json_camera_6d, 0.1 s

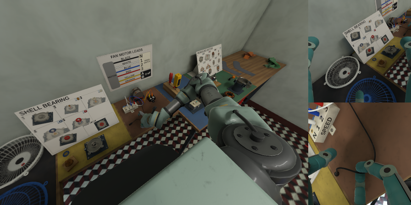R -79 132 742, -41 18 89, 51 86 7, 27, tips 0 -52 147, 3 0 142, -8 6 145. L -569 304 130, 2 -54 84, 98 -16 -13, 142, tips 0 82 147, 71 -41 147, -71 -41 147. Base. Head -33 48. Camera 677, 0 -67 -74
{"right": {"position": [-0.079, 0.132, 0.742], "rotation": [0.754, -0.483, 0.446, 0.511, 0.857, 0.066], "gripper": 0.027, "thumb": [0.000, -0.052, 0.147], "index": [0.003, 0.000, 0.142], "middle": [-0.008, 0.006, 0.145]}, "left": {"position": [-0.569, 0.304, 0.130], "rotation": [-0.205, -0.824, -0.529, 0.978, -0.161, -0.130], "gripper": 0.142, "thumb": [0.000, 0.082, 0.147], "index": [0.071, -0.041, 0.147], "middle": [-0.071, -0.041, 0.147]}, "base": [0.000, 0.000, 0.000], "head": [-0.572, 0.829]}

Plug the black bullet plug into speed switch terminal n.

{"right": {"position": [-0.063, 0.130, 0.759], "rotation": [0.718, -0.512, 0.471, 0.541, 0.837, 0.084], "gripper": 0.025, "thumb": [0.000, -0.052, 0.146], "index": [0.001, 0.000, 0.141], "middle": [-0.006, 0.006, 0.144]}, "left": {"position": [-0.569, 0.304, 0.130], "rotation": [-0.204, -0.824, -0.529, 0.979, -0.160, -0.129], "gripper": 0.142, "thumb": [0.000, 0.082, 0.147], "index": [0.071, -0.041, 0.147], "middle": [-0.071, -0.041, 0.147]}, "base": [0.000, 0.000, 0.000], "head": [-0.570, 0.829]}
